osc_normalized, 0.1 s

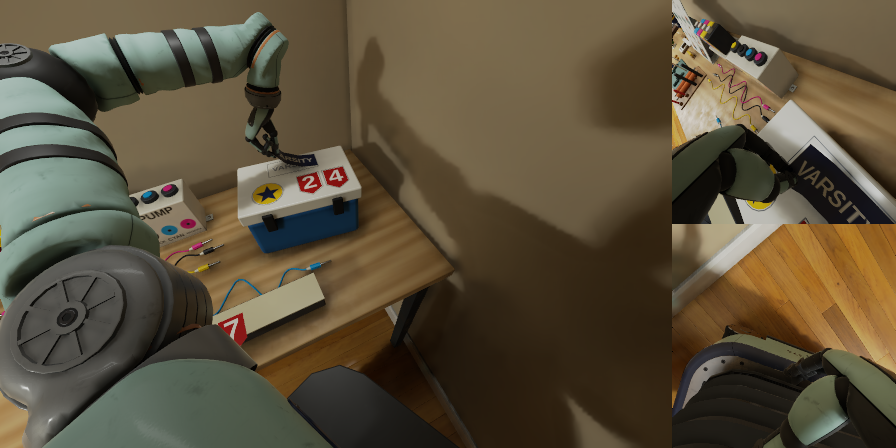R 57 -210 404, 35 82 -45, -28 -37 -89, 81, tips 13 -10 103, 18 89 104, 3 90 105. L 432 465 1027, 28 -23 -93, 74 -56 37, 0, tips 14 -43 102, 14 -51 104, 6 -38 53. Base. Head 36 44. Camera 131 50 1347, 48 42 -77, 58 -81 -8

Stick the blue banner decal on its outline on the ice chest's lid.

[0.000, 0.000, 0.000, 0.000, 0.000, 0.000, -1.00, 0.000, 0.000, 0.000, 0.000, 0.000, 0.000, 0.000, 0.000, 0.000, -0.002, -0.002, -0.018, 0.065, 0.078, 0.003, 0.99, 0.000, 0.000, 0.000, 0.000, 0.000, 0.000, 0.000, 0.000, 0.000, 0.000, 0.000, 0.000, 0.000, 0.000]
